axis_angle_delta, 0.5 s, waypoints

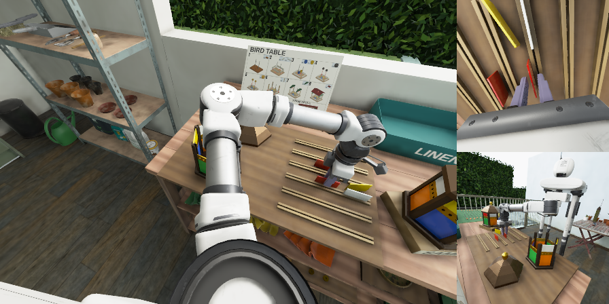R 637 -258 52, 0 0 -100, -97 23 0, 20. Base. Camera 247 14 577, 65 12 -75, 18 -98 0

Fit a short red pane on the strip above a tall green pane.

position: 0.0 0.0 0.0; rotation: -0.44 0.31 -0.84 0.7; gripper: 0.0
base: 0.0 0.0 0.0
